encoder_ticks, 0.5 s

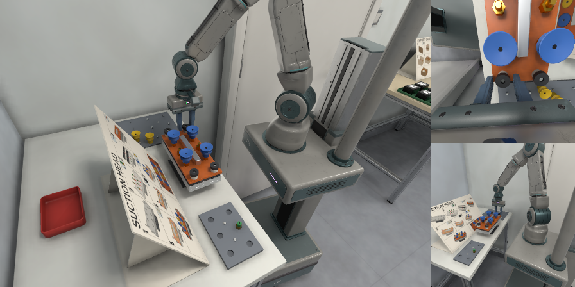R joints 51 17 37 128 -16 39 -104, 414 -120 110, 0 0 -100, 98 19 0, 36. Torso joints 526. Base. Camera 586 590 621, -30 -72 -63, -94 33 7
2634,2242,2469,3505,1863,2496,864,36,526,0,0,2048

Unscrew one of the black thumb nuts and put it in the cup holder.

2508,2220,2325,3506,1936,2487,1563,36,526,0,0,2048
